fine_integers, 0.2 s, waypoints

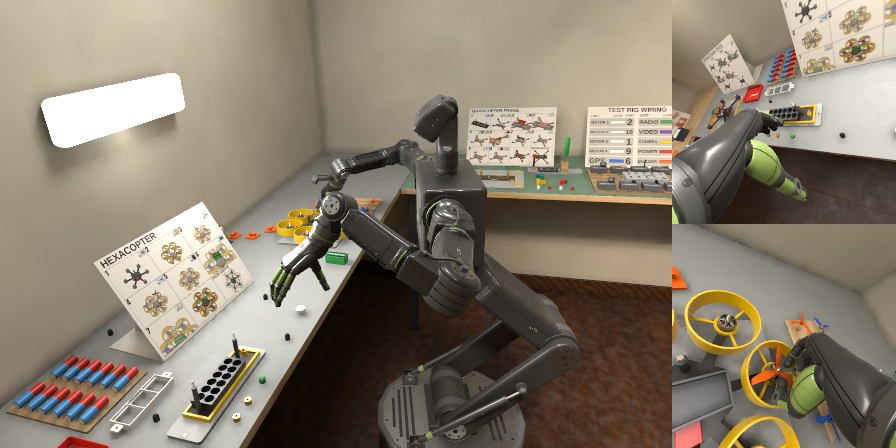R 423 -464 862, -1 3 -100, 51 -86 -4, 8, tips 18 31 106, 18 63 108, 6 44 74, -10 40 66, -22 39 60. L 402 398 1009, 0 -1 -100, -94 -35 1, 96, tips 15 12 123, 21 -106 124, 4 -106 125, -13 -107 122, -28 -104 102. Base. Camera 203 1358 1590, 10 -91 -39, -99 -8 -8
42313,-46410,86249,-29938,-8244,65,765,1778,3069,10610,1779,6310,10793,631,4359,7381,-988,4018,6587,-2152,3938,5990,40162,39824,100879,25726,-17909,15,9600,1505,1198,12309,2111,-10565,12424,399,-10619,12530,-1256,-10691,12154,-2816,-10436,10222,0,0,0

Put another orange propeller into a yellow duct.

42297,-46442,86539,-29936,-8244,53,1020,1778,2913,10614,1777,6446,10788,627,4370,7403,-996,4046,6556,-2131,3940,6005,40156,39832,100880,25730,-17910,3,9600,1503,1196,12309,2112,-10564,12424,399,-10617,12530,-1257,-10691,12154,-2817,-10435,10223,26,-4,2
